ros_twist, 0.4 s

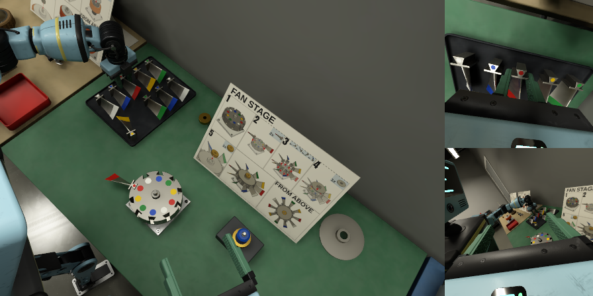R 418 -196 1266, 6 100 -7, 95 -8 -31, 110. L 495 497 887, -1 0 -100, 95 31 -1, 31. Base. Camera 369 -263 1828, 29 35 -89, 86 -50 9

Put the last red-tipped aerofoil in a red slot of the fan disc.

right_twist: {linear: {x: 0.000, y: 0.000, z: 0.000}, angular: {x: 0.00, y: 0.00, z: 0.00}}
right_gripper: {position: 0.110}
left_twist: {linear: {x: -0.002, y: -0.061, z: 0.175}, angular: {x: 0.00, y: 0.00, z: -0.84}}
left_gripper: {position: 0.000}
cmd_vel: {linear: {x: 0.000, y: 0.000}, angular: {z: 0.000}}
